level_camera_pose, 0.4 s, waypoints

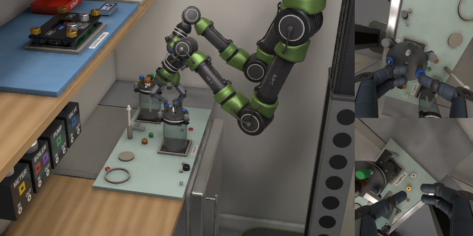R 1 910 2039, 0 100 0, 81 0 59, 24, tips 0 -21 129, 12 20 130, -12 20 131. L -24 917 1741, 6 100 1, -100 6 0, 17, tips 0 16 124, 12 -18 131, -12 -19 131. Base. Camera 1117, 0 49 87, 100 0 0
R500727760500600500581500559024t500500500i500500500m500500500 L494729685506600501400506500017t500500500i500500500m500500500 B500500500

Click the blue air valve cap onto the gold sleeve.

R500728760 L495729685509600500400509500026t500509509
